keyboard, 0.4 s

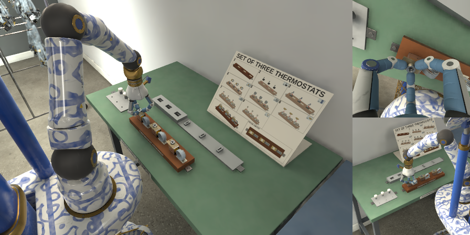R -172 646 802, 0 100 1, 52 0 -85, 19, tips 0 -18 132, 15 8 132, -16 8 132. Base. Camera 1559, -1 65 76, 100 2 0

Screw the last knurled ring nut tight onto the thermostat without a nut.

> r2 q44 z3 thumb 0 -1 0 index 1 1 0 middle -1 1 0
